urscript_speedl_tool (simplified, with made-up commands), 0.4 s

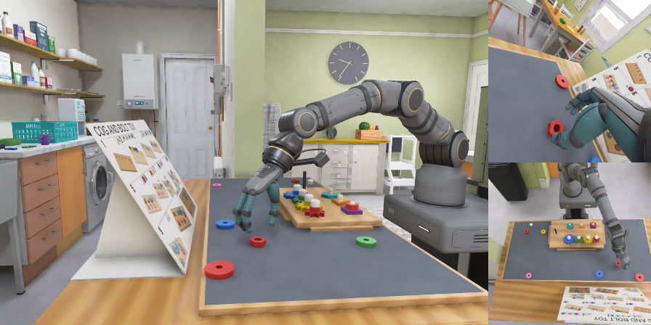R 31 206 603, 0 100 0, -82 0 -57, 45, tips 12 10 104, 17 68 106, 3 68 105. Base. Camera 265, 0 14 99, 100 -1 0

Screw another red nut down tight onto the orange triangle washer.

speedl(in_tool([-0.001, -0.003, -0.002, 0.00, 0.00, 0.00]), a=5)
rq_move(111)
set_thumb([0.000, 0.000, 0.000])
set_index([0.000, 0.000, 0.000])
set_middle([0.000, 0.000, 0.000])
set_base([0.000, -0.003, 0.000])
